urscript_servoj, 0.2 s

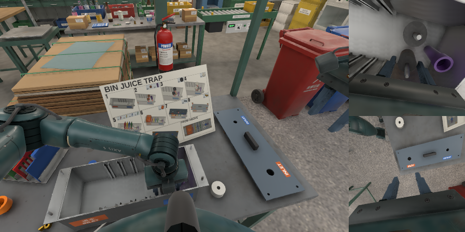R joints 101 72 -82 115 -79 106 -60, 382 -328 316, 0 0 -100, 97 26 0, 44. L joints 72 22 -101 114 -113 81 -70, 317 33 55, -1 0 -100, 25 -97 -1, 56. Torso joints 490. Base. Camera 111 3 571, 72 2 -69, 3 -100 0
servoj([1.7644, 1.2507, -1.4247, 2.0036, -1.3777, 1.8428, -1.0471]) # right
rq_move(152) # right
servoj([1.2498, 0.3873, -1.7666, 1.9872, -1.9651, 1.4150, -1.2234]) # left
rq_move(124) # left
set_torso([0.490])
set_base([0.000, 0.000, 0.0000])

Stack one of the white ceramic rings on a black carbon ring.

servoj([1.2996, 0.3956, -1.7220, 2.0309, -1.9007, 1.4613, -1.2111]) # left
set_base([0.000, 0.000, 0.0002])
